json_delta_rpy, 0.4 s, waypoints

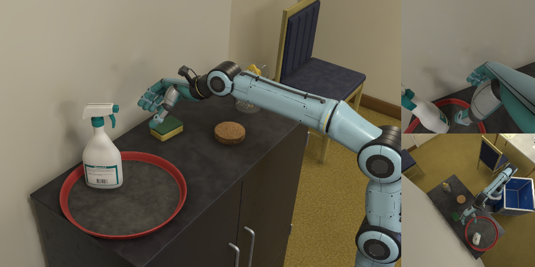R 634 577 185, -14 70 -70, 98 20 0, 87, tips 18 3 148, 25 108 150, 4 108 150, -15 108 145, -32 106 130. Camera -575 611 986, 80 -12 -59, -13 -99 2

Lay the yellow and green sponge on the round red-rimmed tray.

{"arm": {"position": {"x": 131.3, "y": -79.3, "z": -55.5}, "rotation": {"roll": -5.1, "pitch": -1.0, "yaw": 11.7}, "thumb": {"thumb_x": 0.2, "thumb_y": 0.7, "thumb_z": 0.0}, "index": {"index_x": 0.0, "index_y": 0.2, "index_z": 0.0}, "middle": {"middle_x": 0.0, "middle_y": 0.2, "middle_z": 0.0}, "ring": {"ring_x": 0.0, "ring_y": 0.2, "ring_z": 0.0}, "little": {"little_x": -0.9, "little_y": 3.6, "little_z": -1.3}}}
